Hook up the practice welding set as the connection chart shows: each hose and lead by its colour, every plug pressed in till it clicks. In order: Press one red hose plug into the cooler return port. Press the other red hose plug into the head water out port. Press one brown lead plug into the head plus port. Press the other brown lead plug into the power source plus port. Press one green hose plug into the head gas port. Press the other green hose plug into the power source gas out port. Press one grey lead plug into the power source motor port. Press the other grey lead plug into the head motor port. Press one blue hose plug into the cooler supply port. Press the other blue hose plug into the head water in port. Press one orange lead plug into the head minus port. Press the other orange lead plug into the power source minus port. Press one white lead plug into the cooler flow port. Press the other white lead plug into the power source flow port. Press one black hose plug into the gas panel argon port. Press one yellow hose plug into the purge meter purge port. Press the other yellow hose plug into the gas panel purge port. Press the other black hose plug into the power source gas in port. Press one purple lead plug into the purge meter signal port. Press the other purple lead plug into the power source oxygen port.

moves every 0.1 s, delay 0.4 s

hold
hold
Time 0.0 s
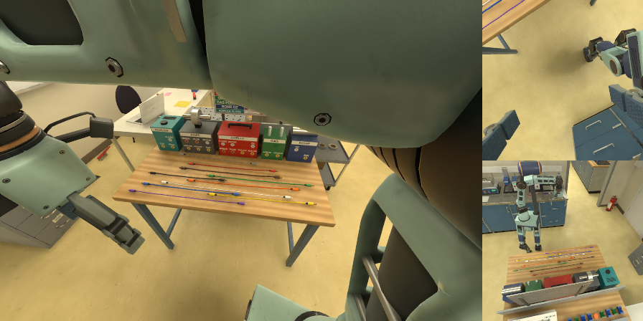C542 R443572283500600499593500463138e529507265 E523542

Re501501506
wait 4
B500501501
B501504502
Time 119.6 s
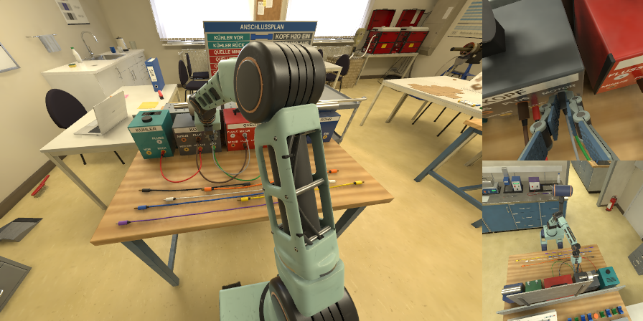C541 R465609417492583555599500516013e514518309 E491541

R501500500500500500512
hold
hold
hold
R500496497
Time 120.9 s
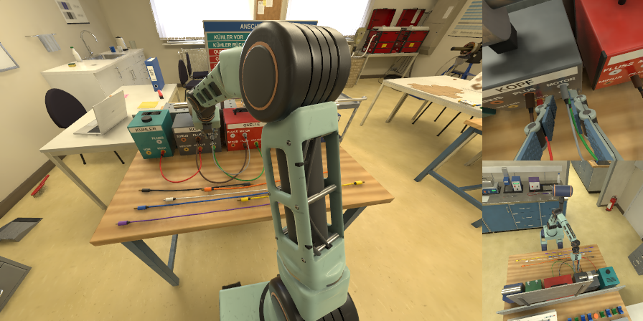C541 R465601409489582556598500518025e517513300 E491541

R476508472500481500500
R476507472500481500500
R476507471499481500500
R476508472499481500500
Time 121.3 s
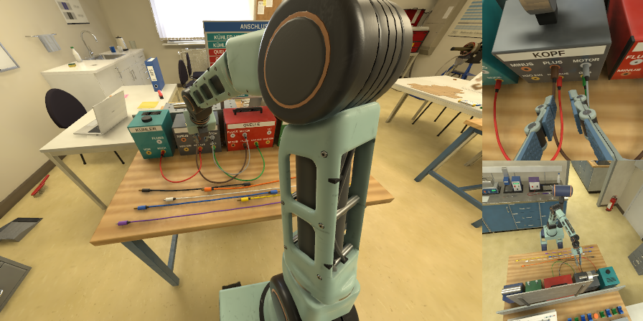C541 R458599397478582553592500538025e521509292 E491541

R476508472500481500500
R476508471500481500500
R477508471499481500500
R477508472499481500500
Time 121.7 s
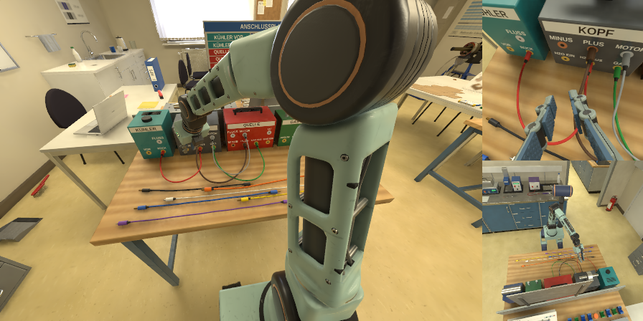C541 R446602383463582544576500565025e524508290 E491541

R476507472500481500500
R476507471500481500500
R476507472499482500500e505507520
R477506472499482500500
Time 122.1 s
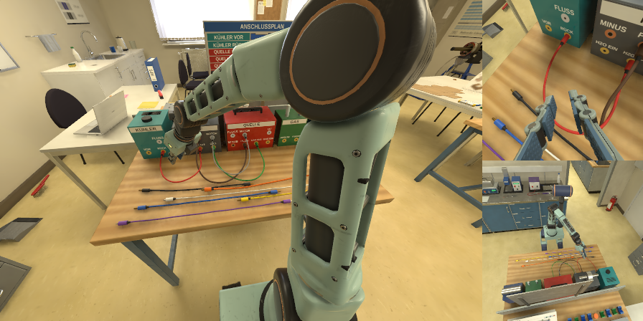C541 R436605370453582532555500584025e526509292 E491541

R477506471500481500500
R476505470500481500500
R475503471499481501500
R477506472499482501500
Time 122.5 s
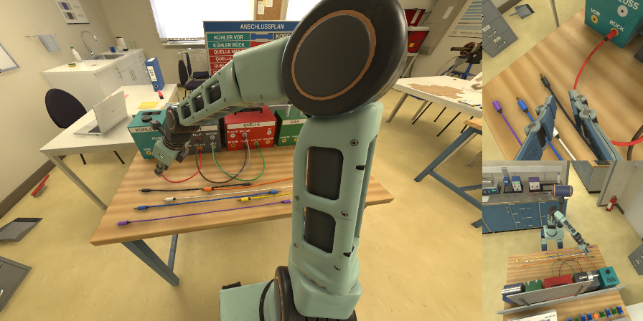C541 R426608357446582517530500595025e528511299 E491541

R479514474500485500500
R483519480500489500500
R491520490
R498515497
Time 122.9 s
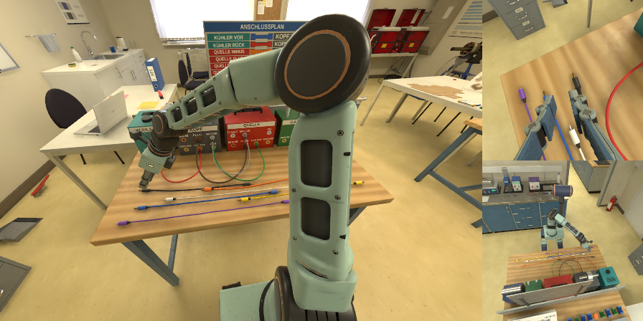C541 R416610345443582501502500600025e527515307 E491541

hold
R501501500500500500500
hold
hold
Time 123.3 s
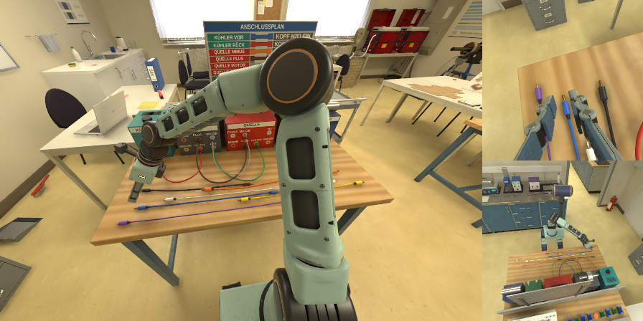C541 R409617336444582492485500599025e523520314 E491541

R500507500
R501515500500499501500
R502521500
R502522500
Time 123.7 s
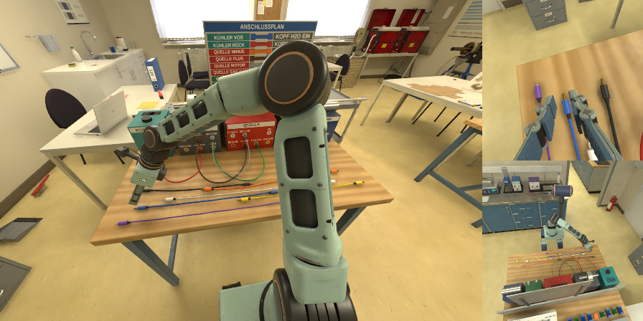C541 R409619336444582492485500599025e523521315 E491541

R501519499
R500514500
R500510500
R500508499
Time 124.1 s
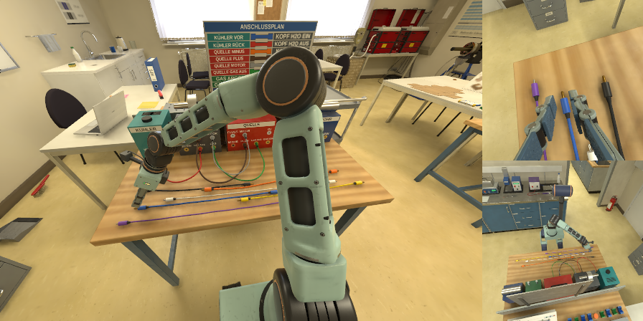C541 R410623336443582491485500599025e522523318 E491541

R500505500
hold
hold
hold
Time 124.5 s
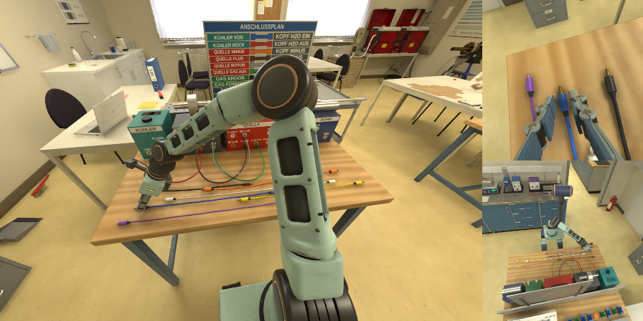C541 R410631336443582491484500599025e521525321 E491541

R502500500
R503500500
hold
hold
hold
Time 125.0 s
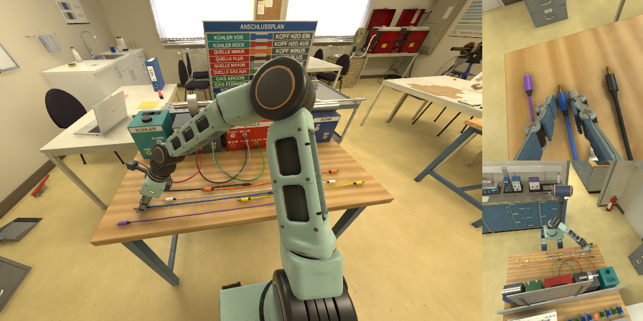C541 R410633336443582491485500599025e520526321 E491541

R500500500500500500475
hold
hold
hold
hold
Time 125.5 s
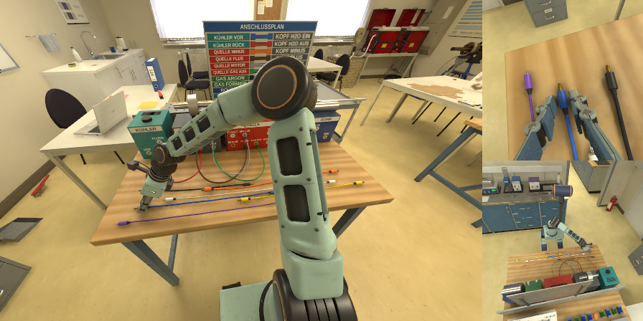C541 R411633336443582491484500599025e521526321 E491541

hold
R500495501
R500487501
R499478503500503500500
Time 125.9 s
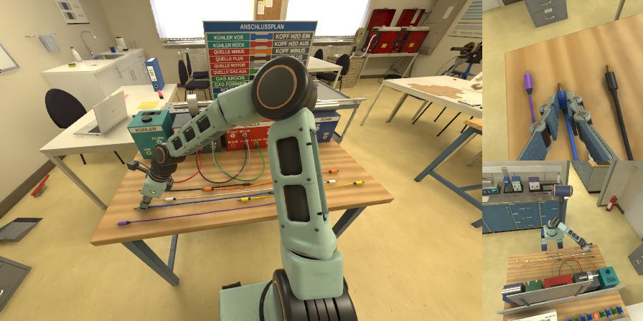C541 R411633336443582491484500599014e521526321 E491541

R496471506499507500500
R494471510499512500500
R492478513499516500500
R490485516498518500500
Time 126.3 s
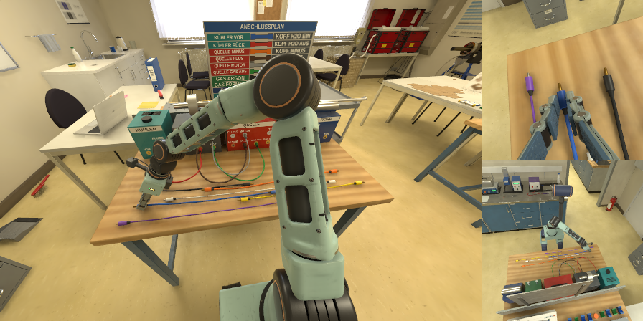C541 R411629336443582491485500599014e522525320 E491541

R489490519498518500500
R489492522499518501500
R489494521499518501500
R489495521499519501500
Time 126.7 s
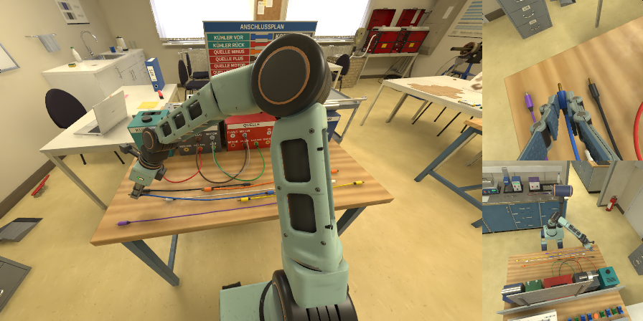C541 R408618341443582501505502600014e520518311 E491541

R489496521499519500500
R489497521499518500500
R489498522499518501500
R489499522499518501500
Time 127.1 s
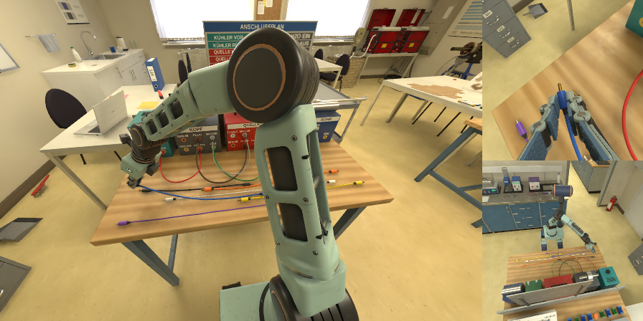C541 R403615350444582514531505595014e513516305 E491541

R489499521499519501500
R489499521499519501500
R490500521500518502500
R490501522500518502500
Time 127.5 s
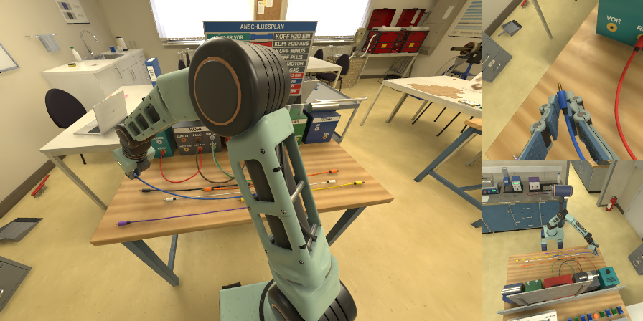C541 R398614359450582527556507583014e503517300 E491541

R489501522499519501500
R489502521499519501500
R490505520500518502500
R492509520500518502500
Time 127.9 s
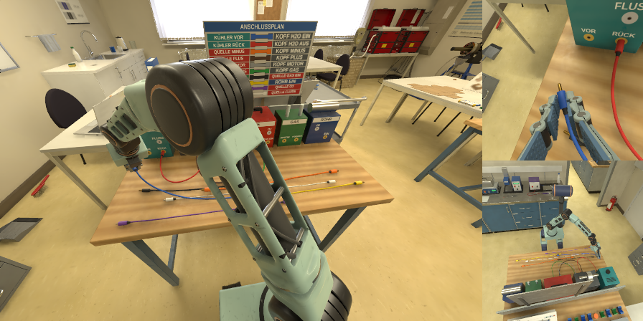C541 R393614369457582538576510564014e492520297 E491541

R494513519500518502500
R496517519500517501500
R496520521500515501500
R496517522500510501500
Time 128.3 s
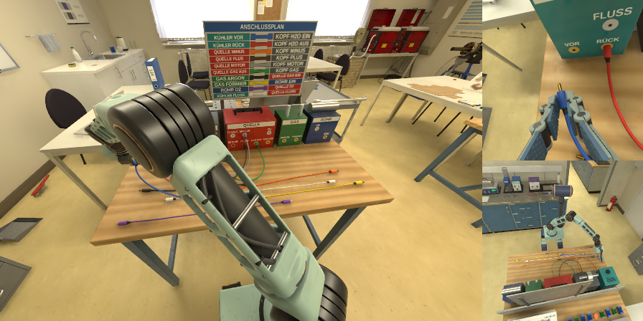C541 R389615377467582547589512544014e480528295 E491541

R498508520
R499501514
R499499507
hold
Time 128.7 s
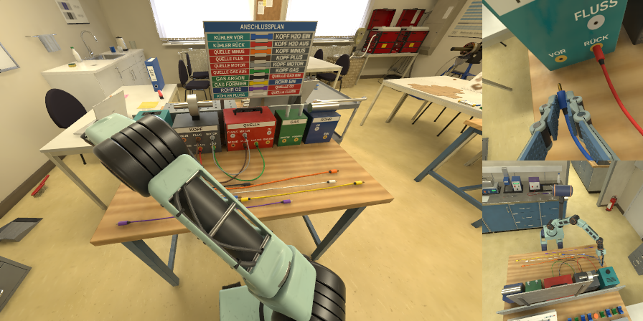C541 R386623386479582553598513518014e469539296 E491541

hold
hold
hold
hold
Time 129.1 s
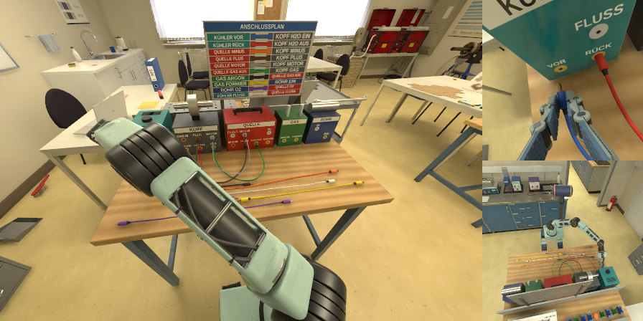C541 R386624391479582554598514516014e467544300 E491541

R502501502500501500500
R504502505
R504502508
R503501509501500500500
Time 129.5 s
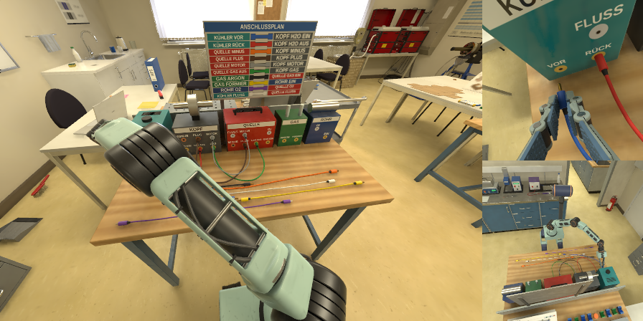C541 R386624391479582554598514516014e467544300 E491541

R501501509
R499500509
R498500510
R499500510
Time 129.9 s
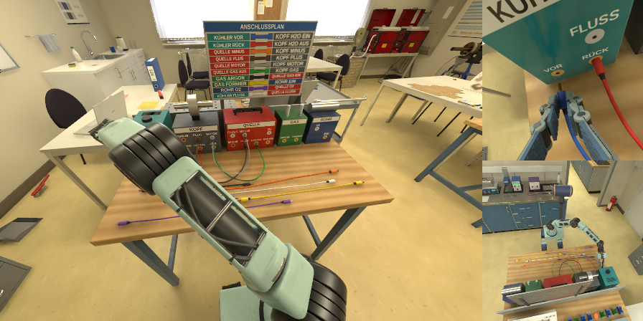C541 R387625394480582554598514516014e467545301 E491541

R499500510500500501500
R498499510
R499499511
R498499513
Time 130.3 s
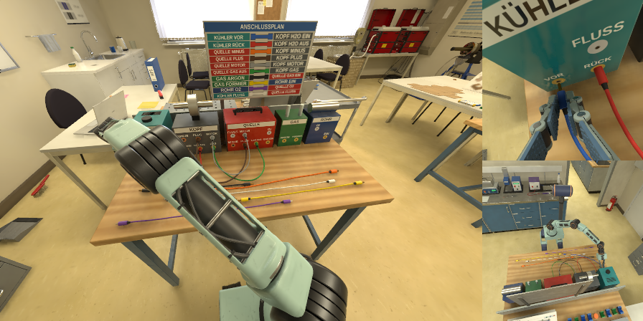C541 R387625397480581555598514516014e466547304 E491541

R498499513
R498500515
R499500515
hold
